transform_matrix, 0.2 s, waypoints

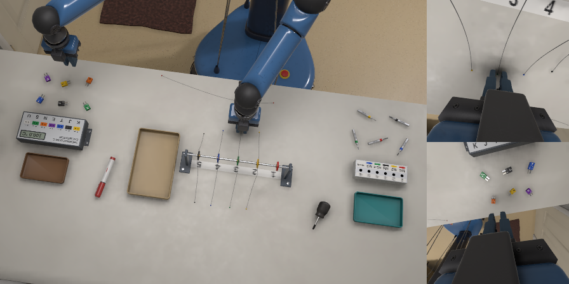R 559 -533 942, 0 0 -100, 12 -99 0, 13. L 585 28 801, 8 1 -100, 12 -99 0, 13. Camera 1125 58 2278, -30 -7 -95, -26 97 1
right matrix: 0.993 0.116 0.002 0.559 0.116 -0.993 0.003 -0.533 0.002 -0.002 -1.000 0.942; gripper: 0.013
left matrix: 0.989 0.122 0.079 0.585 0.122 -0.993 0.008 0.028 0.080 0.001 -0.997 0.801; gripper: 0.013

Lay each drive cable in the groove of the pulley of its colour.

left matrix: 0.992 0.096 0.079 0.581 0.096 -0.995 0.006 0.031 0.079 0.001 -0.997 0.825
